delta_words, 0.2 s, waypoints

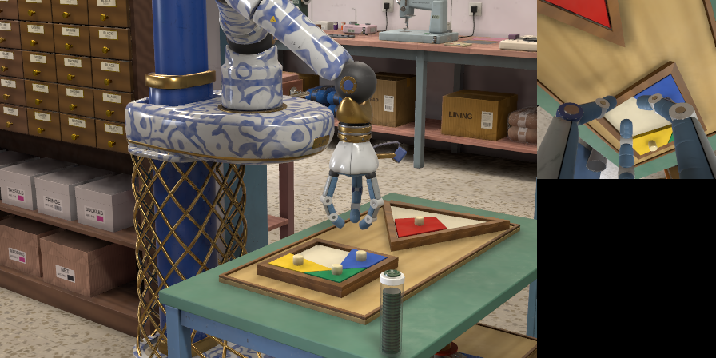R 148 496 1565, -1 100 -2, -23 -2 -97, 32, tips 0 -24 147, 21 12 146, -21 12 146. Base. Camera 578, 0 26 97, 100 1 0

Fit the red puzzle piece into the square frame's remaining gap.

R right 47 away 41 ccw 5 open 1i501500500m501500500 B500500500
